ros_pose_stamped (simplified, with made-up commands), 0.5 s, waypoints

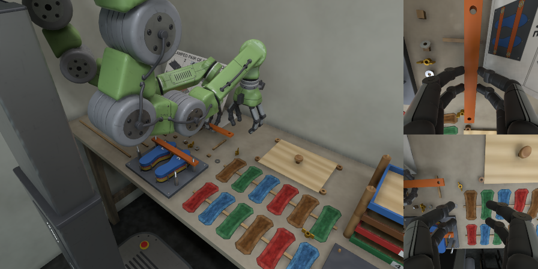R 467 -201 180, 0 0 -100, 1 -100 0, 55, tips 18 -36 146, 18 35 146, -18 36 147, -18 -36 147. L 513 3 65, 0 1 -100, 100 4 0, 18, tips 18 17 146, 18 -17 146, -18 -17 146, -18 17 146. Base. Camera -216 -621 709, 59 55 -59, 67 -74 -1
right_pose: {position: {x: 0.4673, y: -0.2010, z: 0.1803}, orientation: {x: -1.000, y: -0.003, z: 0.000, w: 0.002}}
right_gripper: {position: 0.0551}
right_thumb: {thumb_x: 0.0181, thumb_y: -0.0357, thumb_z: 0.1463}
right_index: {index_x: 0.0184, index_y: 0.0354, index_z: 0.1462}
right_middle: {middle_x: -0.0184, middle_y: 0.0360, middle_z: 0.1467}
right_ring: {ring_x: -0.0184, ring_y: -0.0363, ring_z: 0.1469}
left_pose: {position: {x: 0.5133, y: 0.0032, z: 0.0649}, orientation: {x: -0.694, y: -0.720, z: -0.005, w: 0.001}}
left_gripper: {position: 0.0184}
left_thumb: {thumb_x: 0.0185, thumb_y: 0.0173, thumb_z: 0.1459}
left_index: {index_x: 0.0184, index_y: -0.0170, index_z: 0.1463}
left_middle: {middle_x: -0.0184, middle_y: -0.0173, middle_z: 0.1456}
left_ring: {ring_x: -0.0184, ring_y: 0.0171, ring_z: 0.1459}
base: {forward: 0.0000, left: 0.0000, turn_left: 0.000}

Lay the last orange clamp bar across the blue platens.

right_pose: {position: {x: 0.4701, y: -0.2010, z: 0.1789}, orientation: {x: -1.000, y: -0.003, z: 0.001, w: 0.002}}
right_gripper: {position: 0.0559}
right_thumb: {thumb_x: 0.0181, thumb_y: -0.0356, thumb_z: 0.1464}
right_index: {index_x: 0.0184, index_y: 0.0349, index_z: 0.1463}
right_middle: {middle_x: -0.0184, middle_y: 0.0357, middle_z: 0.1462}
right_ring: {ring_x: -0.0184, ring_y: -0.0362, ring_z: 0.1470}
left_pose: {position: {x: 0.5161, y: 0.0029, z: 0.0647}, orientation: {x: -0.694, y: -0.720, z: -0.005, w: 0.001}}
left_gripper: {position: 0.0037}
left_thumb: {thumb_x: 0.0185, thumb_y: 0.0028, thumb_z: 0.1402}
left_index: {index_x: 0.0184, index_y: 0.0055, index_z: 0.1365}
left_middle: {middle_x: -0.0184, middle_y: 0.0033, middle_z: 0.1372}
left_ring: {ring_x: -0.0184, ring_y: -0.0044, ring_z: 0.1363}
base: {forward: -0.0263, left: -0.0001, turn_left: 0.000}
